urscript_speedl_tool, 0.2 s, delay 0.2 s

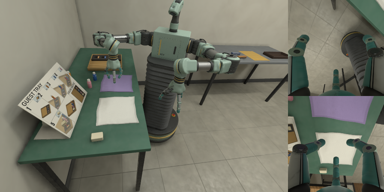R -174 539 835, -2 100 0, 95 2 -31, 64, tips 0 -40 146, 34 20 147, -34 20 147. L 220 546 627, 0 100 0, -95 0 31, 142, tips 0 82 147, 71 -41 147, -71 -41 147. Base. Camera 715, 5 64 77, 100 -7 0

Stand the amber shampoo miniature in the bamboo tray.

speedl(in_tool([0.034, -0.234, 0.024, 0.12, -0.03, 0.00]), a=5) # right
rq_move(140) # right
set_thumb([0.000, 0.000, 0.000]) # right
set_index([0.000, 0.000, 0.000]) # right
set_middle([0.000, 0.000, 0.000]) # right
speedl(in_tool([0.000, 0.002, 0.000, 0.00, 0.00, 0.00]), a=5) # left
rq_move(0) # left
set_thumb([0.000, 0.000, 0.000]) # left
set_index([0.000, 0.000, 0.000]) # left
set_middle([0.000, 0.000, 0.000]) # left
set_base([0.000, 0.000, 0.00])
